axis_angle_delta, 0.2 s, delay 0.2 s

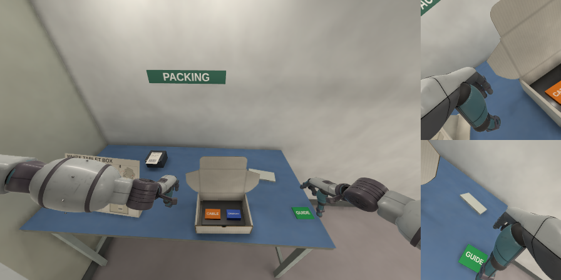R 647 -333 917, 2 0 -100, 95 31 2, 84, tips 22 -14 152, 22 127 153, 8 55 95. L 459 316 932, 7 1 -100, -98 -20 -7, 61, tips 21 -17 153, 30 -99 154, 6 -99 154. Base. Head 17 36. Camera 131 25 1552, 78 23 -58, 29 -96 0

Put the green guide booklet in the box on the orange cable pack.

right position: 0.0 0.0 -0.3; gripper: 7.5; thumb: 0.0 0.6 0.1; index: 0.0 -0.8 0.1; middle: 0.0 0.0 -0.2
left gripper: 6.1; thumb: 0.0 0.0 0.0; index: 0.0 0.0 0.0; middle: 0.0 0.0 0.0
base: 0.0 0.0 0.0
